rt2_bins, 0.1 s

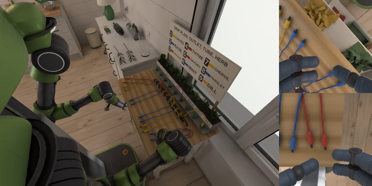R 389 -125 845, -6 0 -100, 9 -100 0, 18, tips 0 -18 129, 12 17 131, -12 17 131. L 270 219 843, 44 -21 -87, -53 73 -44, 18, tips 0 18 129, 12 -17 131, -12 -17 131. Base. Camera 242 -325 1608, 18 62 -77, 92 -38 -9

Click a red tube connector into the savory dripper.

0 128 129 128 128 128 128 217 128 128 128 128 128 128 128 128 128 128 129 128 128 128 128 217 128 128 128 128 128 128 128 128 128 128 128 128
